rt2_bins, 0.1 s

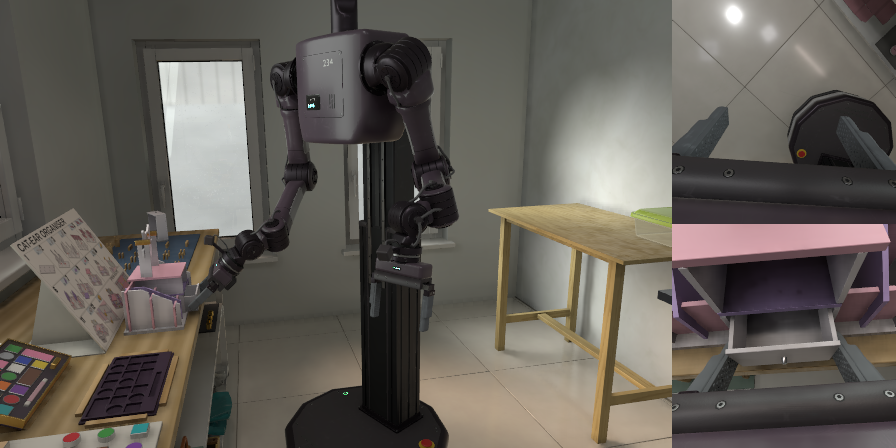R 441 -197 767, 64 -37 -67, -49 -87 1, 89. L 245 371 832, 17 3 -99, 17 -99 0, 110. Base. Camera 942 1018 1251, -62 -75 -22, -77 64 -3

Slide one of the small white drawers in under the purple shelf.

0 128 128 128 128 128 128 1 128 128 128 128 128 128 0 128 128 128
